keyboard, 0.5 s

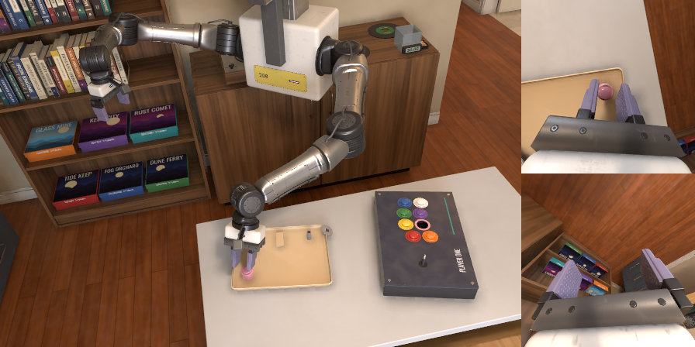R -546 770 1232, 1 100 -2, -43 -2 -90, 94. L -137 961 740, -14 90 -42, -95 0 31, 30. Base. Camera 1860, -6 66 75, 100 10 0

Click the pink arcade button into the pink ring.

L> d1 f22 s2
